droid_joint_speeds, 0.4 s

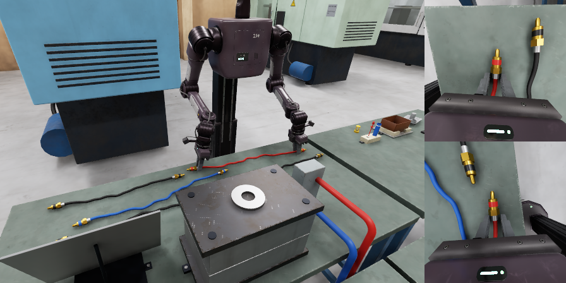R joints -29 4 1 108 30 -79 68, 279 -323 876, -2 -17 -98, -99 12 0, 24. L joints -18 14 -13 103 3 -83 98, 347 241 875, 2 17 -99, 99 -10 0, 24. Torso joints 934. Base. Camera 1182 -654 1586, -79 35 -51, 40 92 1

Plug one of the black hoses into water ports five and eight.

[-0.04, 0.09, -0.05, 0.15, 0.06, -0.13, 0.02, 0.78, -0.03, 0.01, 0.02, 0.16, 0.01, -0.13, -0.02, 0.78, 0.000, 0.000, 0.000, 0.000]
